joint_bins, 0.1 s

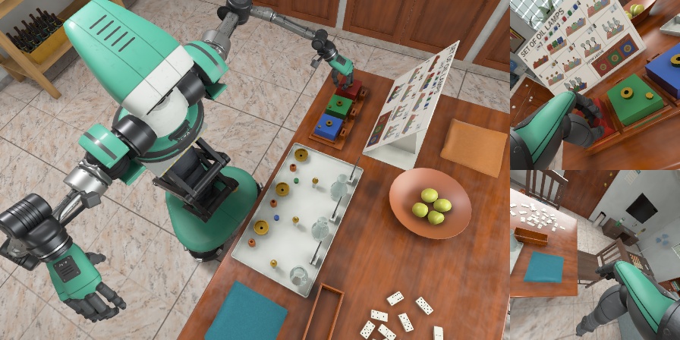R joints 105 82 -39 110 -99 115 -142, 397 -417 435, 0 0 -100, 94 -34 0, 96, tips 15 -12 123, 21 106 124, 4 106 125, -13 107 122, -28 104 102. L joints 85 114 -93 98 99 -31 -8, 386 630 76, 6 2 -100, -97 -21 -6, 10, tips 17 -34 124, 25 -60 125, 6 -56 124, -11 -43 56, -22 -42 51. Torso joints 183. Base. Camera 755 -260 1092, -36 31 -88, 78 62 -10

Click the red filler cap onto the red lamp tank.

128 128 128 128 128 128 128 255 128 128 128 128 128 128 128 128 128 128 128 128 128 128 128 128 128 129 129 128 128 129 0 128 133 129 129 125 129 128 126 129 128 128 128 128 128 128 128 128 128 128
